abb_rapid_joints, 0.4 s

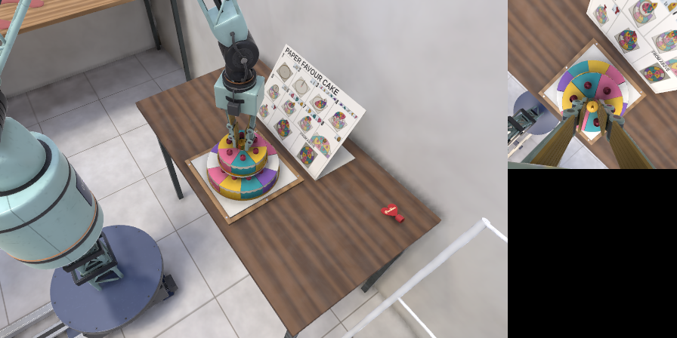R joints 18 38 123 0 19 -56, 629 -189 168, 0 0 -100, 62 -79 0, 26. Torso joints 201. Base. Camera 265 -797 971, 33 49 -80, 83 -56 0
MoveAbsJ [17.6,37.7,123.3,0.2,19.1,-56.0], vmax, fine, tool0;
g_MoveTo 26.1;
Set_torso [201.4];
Set_base [0.0,0.0,0.0];

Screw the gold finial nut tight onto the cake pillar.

MoveAbsJ [17.6,37.7,123.3,0.3,18.9,-17.6], vmax, fine, tool0;
g_MoveTo 0.1;
Set_base [-0.1,0.0,0.0];
